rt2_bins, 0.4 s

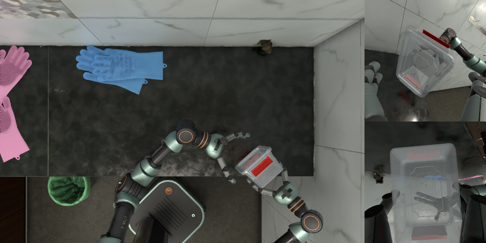R 623 36 172, 5 89 -45, -100 6 0, 109, tips 0 -62 147, 12 62 147, -12 66 148. L 594 143 220, 32 -92 -21, -85 -38 36, 126, tips 0 92 134, 12 -91 135, -12 -91 135. Camera 524 397 1198, 1 -1 -100, 71 -71 1

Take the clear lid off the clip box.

0 117 125 128 145 127 130 66 128 128 128 128 128 128 128 128 128 137 135 108 119 80 77 0 128 128 128 128 128 128 128 128 128
